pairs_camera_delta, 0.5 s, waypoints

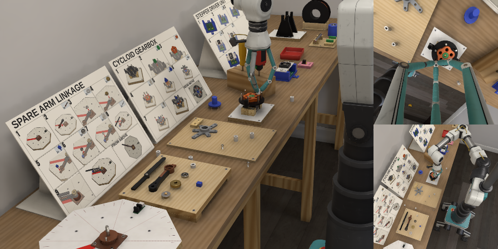R 242 -123 1711, 6 89 44, 46 -42 78, 9, tips 0 -10 199, 10 6 199, -10 6 199. Camera 770, -6 -89 -44

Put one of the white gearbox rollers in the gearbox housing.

position x=+0 y=+12 z=+5 rotation rx=+0.1 ry=-0.5 rz=-0.2 grip=-9 thumb thumb_x=+0 thumb_y=+6 thumb_z=-2 index index_x=-10 index_y=-5 index_z=-4 middle middle_x=+10 middle_y=-6 middle_z=-4
